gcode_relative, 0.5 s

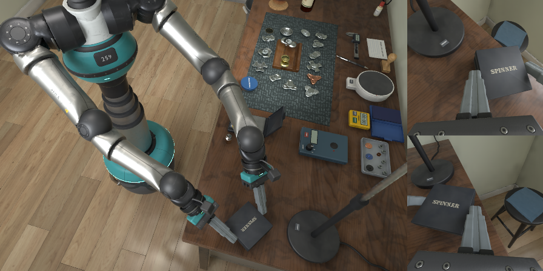R 677 87 48, 72 38 -58, 36 -92 -15, 0. L 656 206 53, 60 -10 -79, 6 -98 17, 0. Camera 796 -74 866, -46 27 -84, 50 87 0

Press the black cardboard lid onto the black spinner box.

T1 G91 G1 X-1.7 Y-2.0 Z-14.3 A0.2 B-1.6 C0.2 S1.5
T2 G91 G1 X-1.0 Y-0.8 Z-14.6 A-0.4 B0.1 C0.0 S0.0
